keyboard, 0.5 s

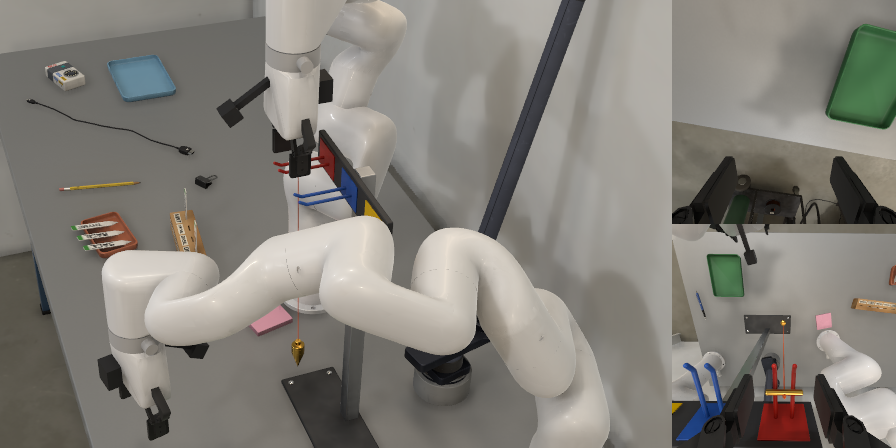R -33 846 1309, 0 100 0, -39 0 92, 62. L -242 1185 1113, 0 100 0, 56 0 -83, 89. Camera 1352, 2 60 80, 100 -4 0

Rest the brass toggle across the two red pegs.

R> a54 r16 s22 z27
